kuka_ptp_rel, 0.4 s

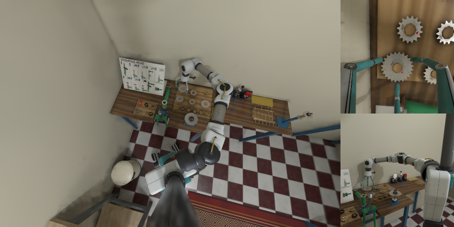R joints 98 51 -110 59 -79 75 68, 656 -417 797, 0 0 -100, -47 88 0, 99, tips 0 -56 200, 49 28 200, -49 28 200. Torso joints 285. Base. Camera 108 -33 1784, 33 -14 -93, -41 -91 0

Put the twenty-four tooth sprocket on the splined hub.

GRIP(92.3)
SET_thumb({thumb_x 0.0, thumb_y 4.0, thumb_z 0.0})
SET_index({index_x -3.9, index_y -1.8, index_z 0.1})
SET_middle({middle_x 3.8, middle_y -2.2, middle_z 0.1})
